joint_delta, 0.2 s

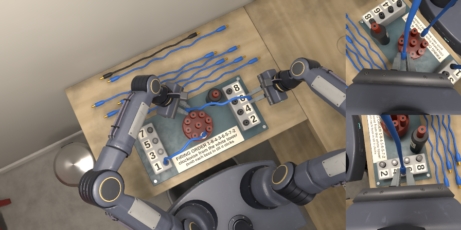R joints 55 13 39 113 6 58 -105, 376 -241 108, 5 55 -83, 100 -9 1, 14. L joints 8 50 42 81 -14 77 -96, 441 -5 121, -39 -43 -81, -73 69 -1, 14. Torso joints 513. Base. Camera 296 116 1138, 14 -7 -99, -44 -90 0

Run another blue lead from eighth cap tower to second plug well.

R554477514540584534400486 L495525530506533534473486 B500500500
